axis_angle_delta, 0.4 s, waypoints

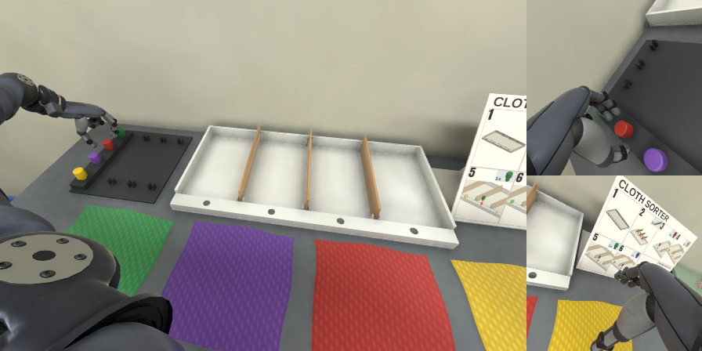R 527 -246 189, 0 0 -100, 100 0 0, 96, tips 15 -12 123, 21 106 124, 4 106 125, -13 107 122, -28 104 102. L 375 775 56, 0 0 -100, -100 5 0, 45, tips 15 -17 124, 24 -77 125, 6 -77 125, -10 -40 66, -21 -39 60. Base. Head 32 46. Camera 119 43 518, 59 37 -72, 53 -85 0

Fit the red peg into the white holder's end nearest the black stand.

right position: 0.0 0.0 0.0
left position: 0.1 -0.1 -1.3; rotation: 0.98 -0.02 -0.18 0.1; gripper: 4.5; thumb: 0.0 0.0 0.0; index: 0.0 0.1 0.0; middle: 0.0 0.0 0.0; ring: 0.0 0.0 0.0; little: 0.0 0.0 0.0
head: -0.1 0.0
